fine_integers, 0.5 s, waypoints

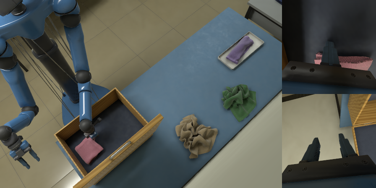R 565 -437 1134, 71 0 -70, 0 100 -1, 51. L 556 -101 845, 0 -1 -100, 100 0 0, 0. Base. Camera 1174 -61 2425, -37 23 -90, 64 77 -7
56517,-43719,113369,-46,23475,-57,5081,55555,-10070,84514,22155,22169,-29,0,0,0,0

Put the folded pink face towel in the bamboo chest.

56469,-43695,113417,-47,23469,-63,5081,53230,-9491,84184,22187,22221,-47,0,-15,2,1
